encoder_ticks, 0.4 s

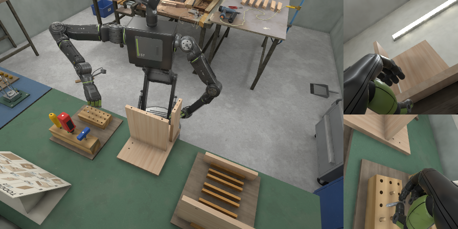R joints 104 73 -120 127 64 -39 14, 417 -241 916, 14 -12 -98, 67 74 0, 0, tips 18 36 106, 19 54 107, 7 43 67, -10 42 61, -21 41 55. L joints 27 45 -110 81 -110 -107 149, 336 197 805, 92 -40 -1, 0 2 -100, 41, tips 15 -19 124, 21 -75 125, 4 -75 125, -12 -76 122, -27 -78 109. Torso joints 416. Base. Camera 1086 289 1778, -63 -8 -77, -19 98 6
3237,2883,678,3494,2771,1603,2203,0,18,36,106,19,54,107,7,43,67,-10,42,61,-21,41,55,2357,2561,793,2964,798,831,3748,41,15,-19,124,21,-75,125,4,-75,125,-12,-76,122,-27,-78,109,416,0,0,2048

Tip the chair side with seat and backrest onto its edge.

3236,2882,677,3494,2769,1604,2204,0,18,38,105,19,53,106,6,44,67,-10,42,60,-21,41,54,2361,2542,867,2945,810,898,3770,41,15,-19,124,21,-75,125,4,-75,125,-12,-76,122,-27,-78,109,417,0,0,2048
